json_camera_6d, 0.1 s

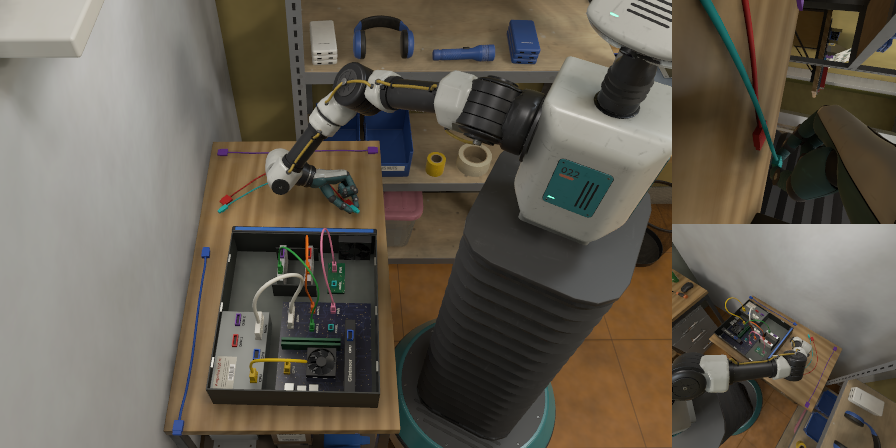R 41 -47 1502, 58 81 12, 72 -57 39, 1, tips 15 37 124, 16 61 125, 6 44 67, -10 42 60, -21 40 54. Base. Camera 1215, 0 -59 -81
{"arm": {"position": [0.041, -0.047, 1.502], "rotation": [-0.381, 0.136, 0.914, 0.723, -0.573, 0.387], "gripper": 0.001, "thumb": [0.015, 0.037, 0.124], "index": [0.016, 0.061, 0.125], "middle": [0.006, 0.044, 0.067], "ring": [-0.010, 0.042, 0.060], "little": [-0.021, 0.040, 0.054]}, "base": [0.000, 0.000, 0.000]}

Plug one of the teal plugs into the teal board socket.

{"arm": {"position": [0.038, -0.049, 1.500], "rotation": [-0.390, 0.140, 0.910, 0.714, -0.579, 0.395], "gripper": 0.000, "thumb": [0.015, 0.041, 0.122], "index": [0.016, 0.056, 0.124], "middle": [0.006, 0.044, 0.067], "ring": [-0.010, 0.042, 0.059], "little": [-0.021, 0.040, 0.054]}, "base": [0.000, 0.000, 0.000]}
